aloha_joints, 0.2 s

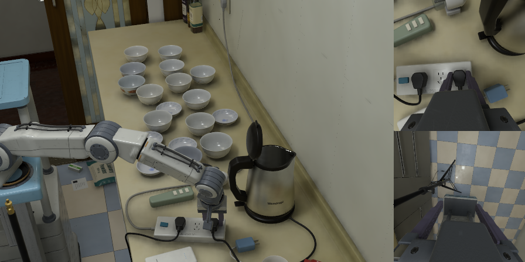R joints -36 23 108 0 49 36, 607 51 178, 0 0 -100, 0 -100 0, 80. L joints 62 73 42 -22 71 109, 482 743 46, -34 11 -93, 30 95 0, 31. Torso joints 759. Camera 1640 454 1199, -80 17 -57, 24 97 -4
[1.079, 1.267, 0.734, -0.383, 1.237, 1.898, 0.39, -0.625, 0.400, 1.890, 0.000, 0.852, 0.625, 1.00, 0.759]

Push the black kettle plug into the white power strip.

[1.079, 1.268, 0.733, -0.383, 1.236, 1.899, 0.84, -0.625, 0.400, 1.890, 0.000, 0.852, 0.625, 1.00, 0.759]
